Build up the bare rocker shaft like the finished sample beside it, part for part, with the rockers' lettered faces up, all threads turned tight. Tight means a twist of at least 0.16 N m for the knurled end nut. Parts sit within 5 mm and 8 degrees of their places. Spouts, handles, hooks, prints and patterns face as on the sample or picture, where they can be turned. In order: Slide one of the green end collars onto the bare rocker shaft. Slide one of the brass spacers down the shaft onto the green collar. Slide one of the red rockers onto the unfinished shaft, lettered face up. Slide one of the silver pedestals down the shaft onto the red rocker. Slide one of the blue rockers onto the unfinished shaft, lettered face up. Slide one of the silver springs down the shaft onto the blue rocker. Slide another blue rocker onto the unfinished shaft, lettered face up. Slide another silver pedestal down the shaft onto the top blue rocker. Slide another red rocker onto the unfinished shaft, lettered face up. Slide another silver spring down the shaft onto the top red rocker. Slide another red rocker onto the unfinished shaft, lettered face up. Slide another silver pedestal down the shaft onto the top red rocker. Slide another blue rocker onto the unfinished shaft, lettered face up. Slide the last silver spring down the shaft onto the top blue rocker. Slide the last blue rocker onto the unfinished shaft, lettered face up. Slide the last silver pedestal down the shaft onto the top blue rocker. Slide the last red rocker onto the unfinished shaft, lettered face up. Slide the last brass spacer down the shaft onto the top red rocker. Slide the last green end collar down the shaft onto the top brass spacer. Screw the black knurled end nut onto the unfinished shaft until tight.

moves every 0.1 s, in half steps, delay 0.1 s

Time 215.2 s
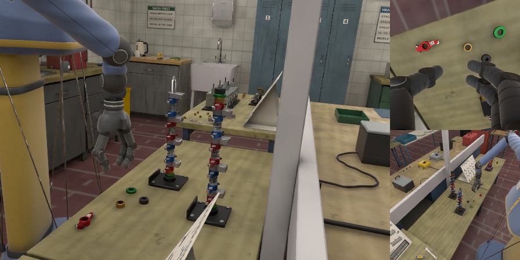C516 R440606509501600499560500580042t500467676i515531678m485532679e372455454

R449564452501578502500
R443568450501576502500
R447568449500570500500
R450566451499564498500
R460556462501550497500
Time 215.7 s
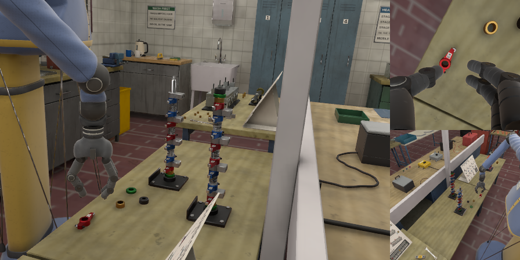C516 R427625496499600500597501523042t500467676i515531678m485532679e367457453

R472542476501534497500
R486522489500518500500
hold
hold
hold
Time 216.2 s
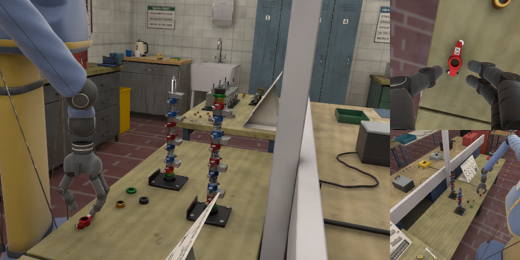C516 R421635489500600500600500495042t500467676i515531678m485532679e368459453

R496516500499502498500
R496536500499504498500e523524506
R496542502e526530507
R498538501e522532507
R499526503500500500500e516524505
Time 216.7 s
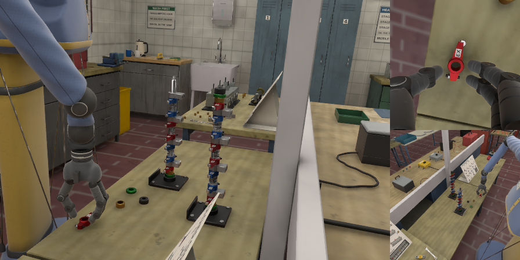C516 R420642489500600500600500493042t500467676i515531678m485532679e371462454

R498512501
hold
hold
Rt500504500i500496500m500495499
R499498503t500512500i500488500m500487499
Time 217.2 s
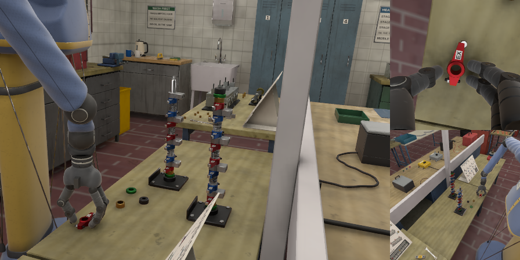C516 R420645489500600500600500493042t500467676i515531678m485532679e373465455

Ri500488500m500487500
Rt500512500i500488500m500488500
Rt500501499i500499499m500501499
Rt500504498i500496498m500501499
Rt500507496i500493497m500498498
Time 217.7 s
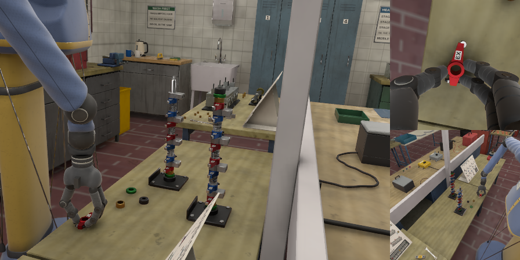C516 R420645489500600500600500493022t500476677i515523679m485519678e373465455

Rt500508497i500492497m500496498
Rt500509497i500490497m500495498
hold
Rm500496499
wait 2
R498488501
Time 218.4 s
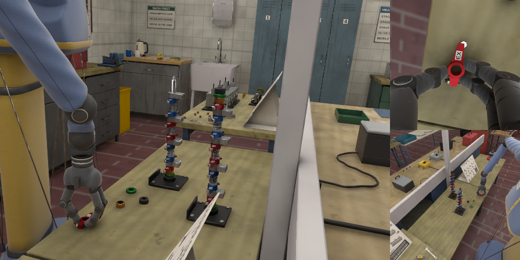C516 R420645489500600500600500493021t500477676i515523678m485519677e373465455

R499478503
R505464511500494500500
R514448522500486500500
R527426540500472500500
R538412557500456500500
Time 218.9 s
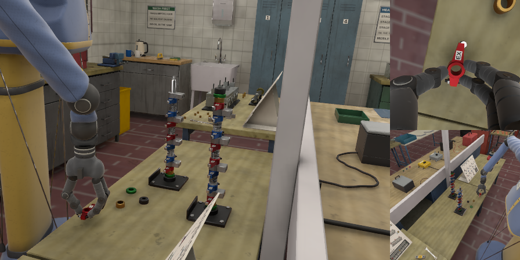C516 R422638491500600500600500498021t500477676i515523678m485519677e370462454

R547404570500442500500
R549404574500436500500
R547404575501430502500
R543408575499426503500
R542410573499424503500
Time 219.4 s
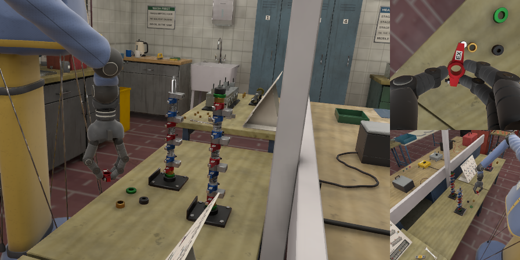C516 R434612510500600500584500554021t500477676i515523678m485519677e369458454

R541410576500422500500
R541410576500422500500
R535412574501422502500
R535412572501420502500e556486512
R535412572501420502500
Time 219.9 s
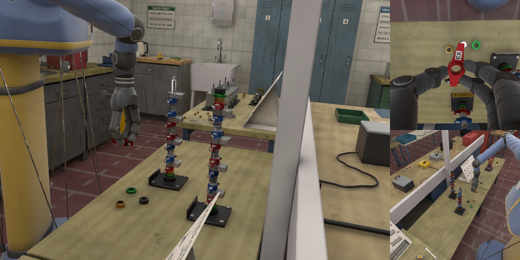C516 R445589529500600500528500596021t500477676i515523678m485519677e379457455

R534412570498422501500
R530412572498422501500
R531410574501422502500
R531408574501424502500e571472525
R533408573500426500500e574466527
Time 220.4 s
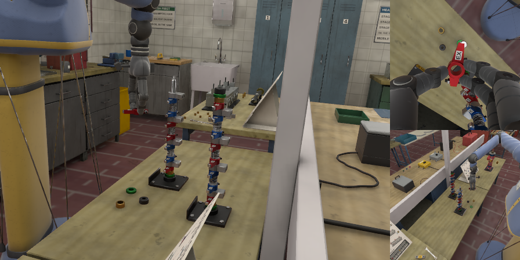C516 R454565547500600500457500590021t500477676i515523678m485519677e396453460

R535404577500426500500e575460533
R537406578499428503500
R543408579499430503500e583450543
R552418579500438500500e583444552
R559430576500446500500e576440551
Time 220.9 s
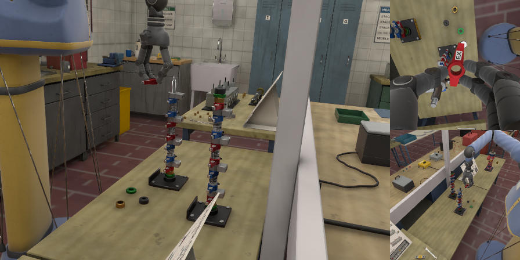C516 R464542567500600500410500544021t500477676i515523678m485519677e419441470

R553452565500460500500e564436551
R538478548500474500500e543442541
R521488528500486500500i500489496e522464520
Re502488504
hold
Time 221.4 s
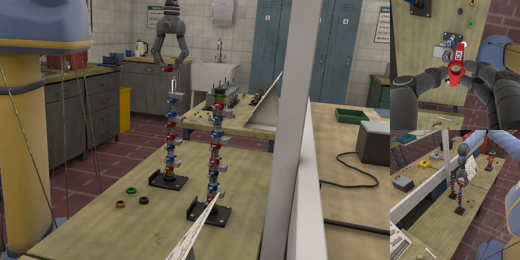C516 R475533580500600499402500518021t500477676i515523678m485519677e436426483

R496496500502502499500
hold
R502498504
R514498497e495488498
R526498489500498500500e494478501
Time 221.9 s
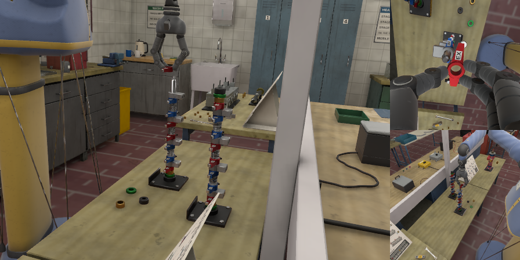C516 R475533579500600500402500518021t500477676i515523678m485519677e435425483

R525500487e494478501
R515504490e493482499
R506508495e496490502
R500510500499500498500e498494501
R497518504e501500502
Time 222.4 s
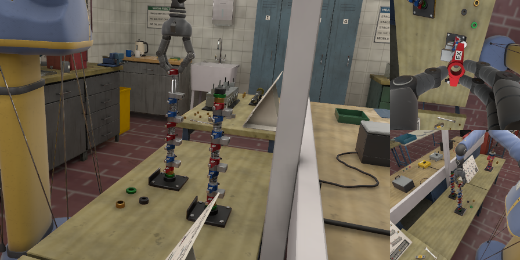C516 R481535576500600500402499518021t500477676i515523678m485519677e435419484

R497524504e501510497
R497524504e503520496
R496526502
R496532502
R499538503
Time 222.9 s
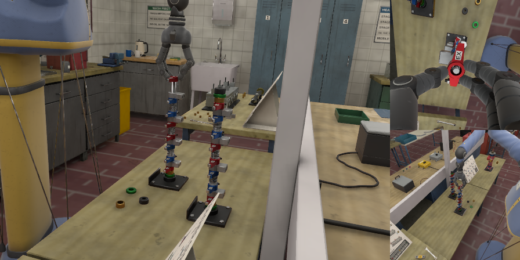C516 R481542577500600500402500517021t500477676i515523678m485519677e437421485

R499536503
R499530503
R497518504
R497508504
R496502502
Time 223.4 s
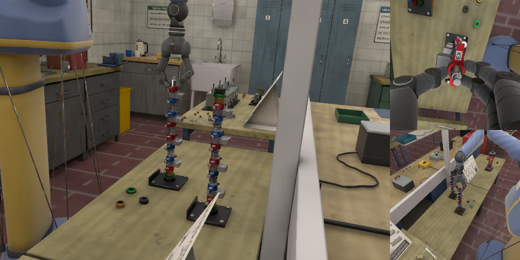C516 R481551577500600500402500518021t500477676i515523678m485519677e439427486

hold
hold
R499496503
hold
hold
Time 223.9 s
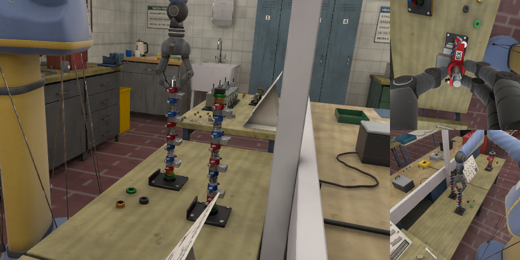C516 R481551577500600500402500517021t500477676i515523678m485519677e439427486

Rt500504499i500494498m500498500
Rt500499500i500499500m500499500
Rt500499500i500501500m500501500
Rt500497500i500503500m500503500
Rt500496500i500503500m500504500
Rt500492500i500507499m500510500
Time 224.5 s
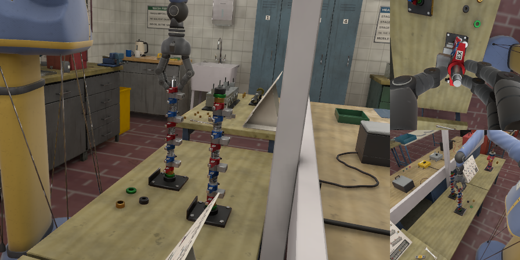C516 R481551577500600500402500518025t500475676i515526678m485520677e439427486

Rt500492500i500508499m500511500
Rt500494500i500505500m500509501
hold
Rt500498500
Rm500501500
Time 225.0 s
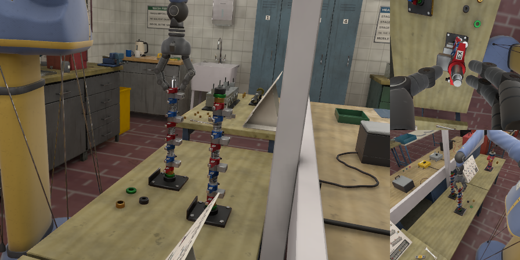C516 R481551577500600500402500517044t500466676i515533678m485532678e439427486

Rm500501500
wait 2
R492480488e479490486
R485466467
R475472434
R467496409
R460536404e408536435
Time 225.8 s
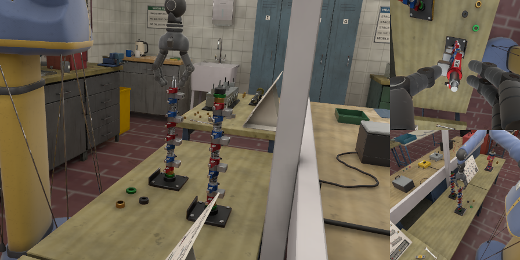C516 R478547569500600500402500517046t500465676i515533678m485533678e430426479

R456570414t500503500i500497500m500497500e421546446
R457594434m500498500e442552462
R459606449m500498500
R459612460t500503499i500497499m500497499
R457616464t500501500i500499500m500499500
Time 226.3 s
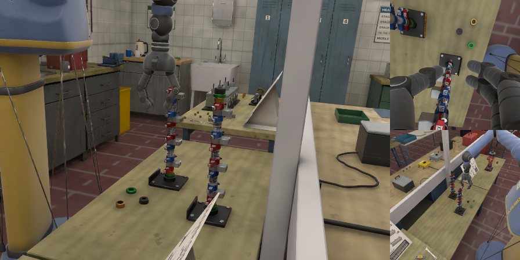C516 R468566548500600500402500517041t500468676i515531678m485531678e412437467

R456616466i500501500e475550486
R456616466t500499501e478546491
R456612466i500501500
R454614463e478548493
R455610460e479538490
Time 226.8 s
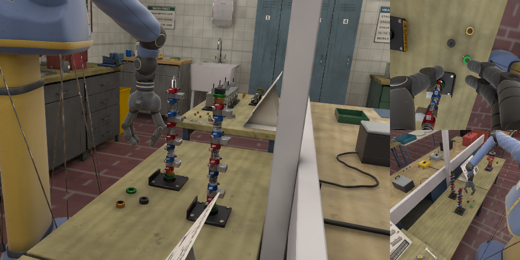C516 R457598538499600500402499517040t500468677i515531678m485530678e407451464

R451608457
R452602455
R455592456
R465574462e475540495
R476552474e469536491
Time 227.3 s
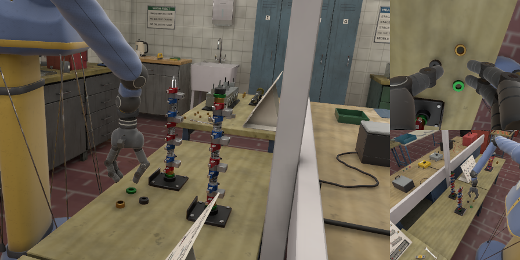C516 R445627526499600500402499517040t500468677i515531678m485530678e404462463

R487526488e478528496
hold
hold
hold
R496518502e499518503
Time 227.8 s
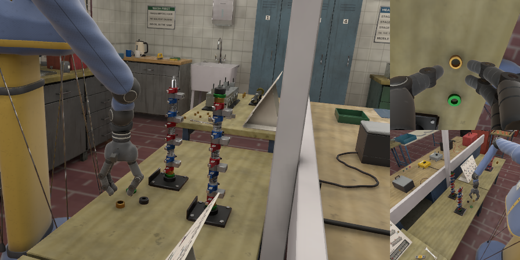C516 R442635522500600500402500517040t500468677i515531678m485530678e400467462

R496536502e501534506
R496542502e499540507
R499534503e493536504
R498522501
R499512503
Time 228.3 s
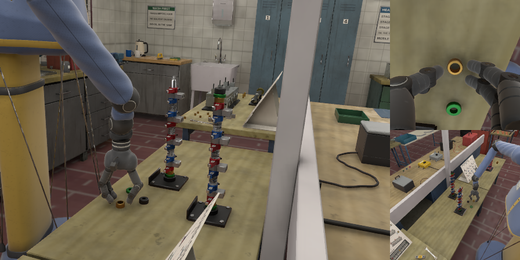C516 R442643522500600500402500518040t500468677i515531678m485530678e399474464

R499504503
hold
hold
Rt500505500i500496500m500496500
Rt500513500i500488500m500488500
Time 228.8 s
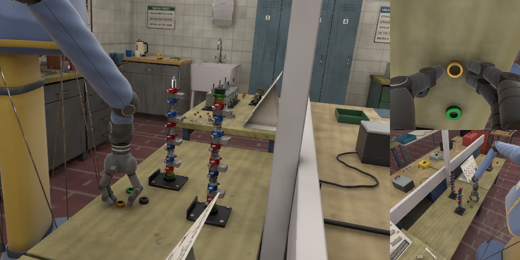C516 R442645522500600500402500518040t500468677i515531678m485530678e400476464

Rt500513500m500488500
Rt500512500i500488500m500488500
Rt500502499i500499500m500500499
Rt500503498i500496498m500501499
Rt500507496i500493496m500500498
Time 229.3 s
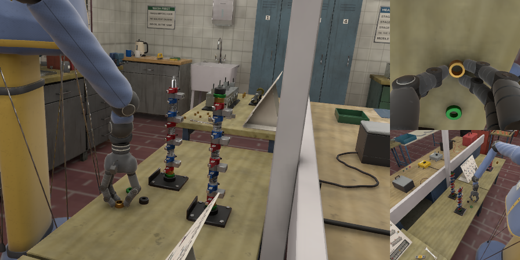C516 R442645522500600500402500518021t500478678i515524679m485518678e400476464

Rm500498499
Rt500508497i500491497m500496499
hold
hold
R498488501m500498500
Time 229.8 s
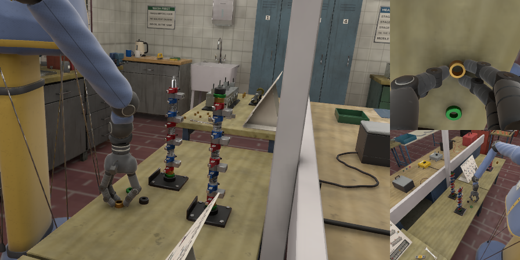C516 R442645522500600500402500518019t500479676i515524678m485517677e400476464

R499478503
R504462507
R505444515
R513416525
R518396536
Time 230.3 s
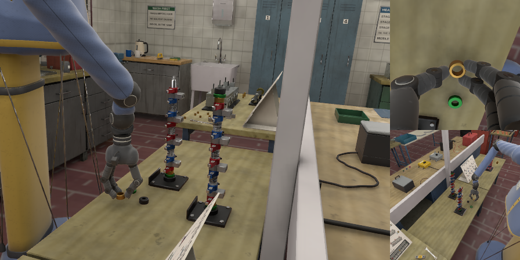C516 R443638524500600500402500517019t500479676i515524678m485517677e397473462

R527382545e500462496
R529378548e508460498
R532376549
R532374549
R533376548
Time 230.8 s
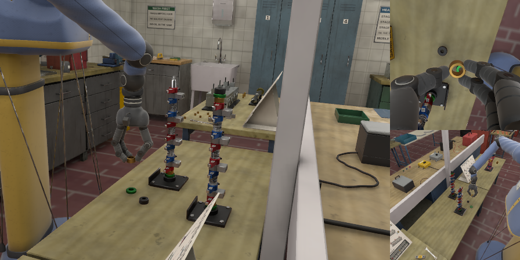C516 R450605535501600500402501518019t500479676i515524678m485517677e396463460

R535374547e526466507
R536374544e532460511
R538374544e536458513
R539372545e539456514
R537376546
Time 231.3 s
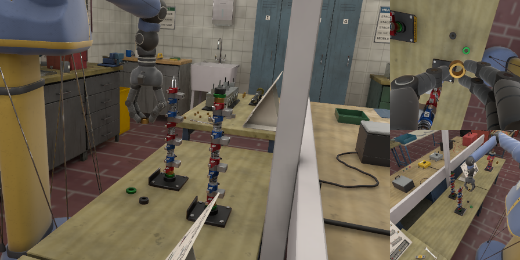C516 R460572546501600500402501518019t500479676i515524678m485517677e402453462

R537378551
R538382557
R541388562e562452534
R540400565e565444539
R534424557e555442537
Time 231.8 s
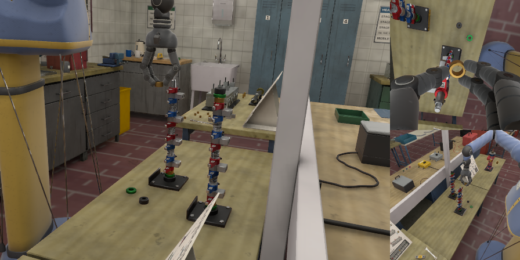C516 R470542560501600500402501518019t500479676i515524678m485517677e415441468

R524450544e538444530
R513474525e517468516
Re502492504
hold
hold
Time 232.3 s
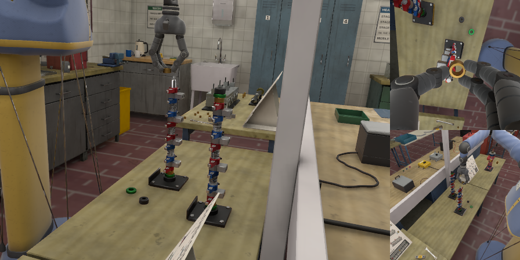C516 R475533567500600500402500518019t500479676i515524678m485517677e425430475

R505498515e508486507
R513498529e525472523
R521500541e533458530
R523502545e536460536
R519502533e524468526
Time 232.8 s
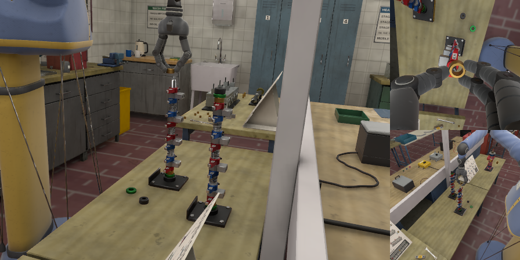C516 R479534573500600500402500517019t500479676i515524678m485517677e431424480

R509504518t500506498i500490497m500497498e512482514
R498508505e502490504
R496512502e502496504
R499516503t500504499i500492498m500500501e504506503
R497522504e502514499
